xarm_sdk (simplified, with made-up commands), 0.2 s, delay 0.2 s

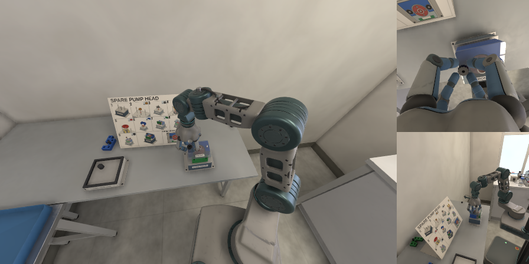R 381 299 1001, 0 0 -100, -62 -79 0, 32, tips 0 -25 158, 26 0 158, 0 25 157, -25 0 157. Base. Head 12 49. Camera 17 179 1539, 65 13 -75, 20 -98 0
arm.set_servo_cartesian([381.0, 298.7, 1001.4, -179.8, 0.2, -38.2])
arm.set_gripper_position(169)
arm.move_thumb(0.0, -25.4, 157.6)
arm.move_index(25.5, 0.0, 157.7)
arm.move_middle(0.0, 25.5, 157.5)
arm.move_ring(-25.0, 0.0, 157.0)
base.move(0.0, 0.0, 0.0)
head.move(11.6, 48.7)

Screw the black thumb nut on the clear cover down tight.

arm.set_servo_cartesian([381.1, 298.1, 1001.6, -179.8, 0.2, -38.2])
arm.set_gripper_position(116)
arm.move_thumb(0.0, -20.9, 157.6)
arm.move_index(19.5, 0.0, 157.7)
arm.move_middle(0.0, 21.0, 157.5)
arm.move_ring(-21.5, 0.0, 158.0)
